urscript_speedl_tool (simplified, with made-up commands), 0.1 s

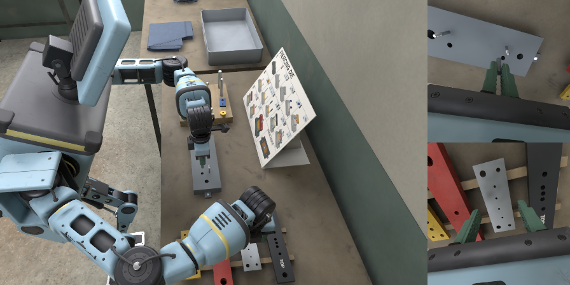R 99 866 384, 0 100 1, 99 0 12, 66. L -49 839 668, 0 100 2, 13 2 -99, 8. Base. Camera 1757, -1 75 67, 100 1 0

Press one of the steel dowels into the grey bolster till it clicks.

right: speedl(in_tool([0.007, 0.000, 0.007, 0.00, 0.00, 0.00]), a=5)
right: rq_move(102)
left: speedl(in_tool([0.003, 0.020, 0.014, 0.00, 0.00, 0.00]), a=5)
left: rq_move(255)
set_base([0.000, 0.000, 0.00])
